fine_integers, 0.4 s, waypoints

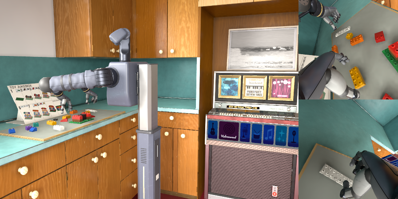R 584 -342 70, 0 0 -100, -25 -97 0, 27, tips 16 18 107, 16 76 107, 6 43 74, -10 40 66, -21 39 60. L 567 -16 70, 0 0 -100, -15 99 0, 85, tips 15 3 124, 23 -97 125, 7 -97 125, -10 -40 66, -21 -39 60. Base. Camera -809 1490 413, 42 -90 -13, -91 -42 -1
58432,-34214,7027,31153,-4009,47,2717,1591,1750,10690,1633,7585,10747,641,4349,7402,-977,4000,6609,-2100,3876,5974,56679,-1579,7015,2391,-31310,-64,8499,1476,323,12425,2326,-9694,12539,666,-9657,12491,-959,-3993,6618,-2094,-3917,5980,0,0,0

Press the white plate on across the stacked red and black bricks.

58512,-34188,1698,31152,-3986,53,2735,1543,1813,10763,1642,7655,10743,642,4353,7385,-983,3991,6606,-2072,3873,5972,56672,-1559,7011,2389,-31309,-63,8490,1483,325,12423,2320,-9724,12523,668,-9640,12490,-964,-3994,6559,-2160,-3926,5933,1,1,2
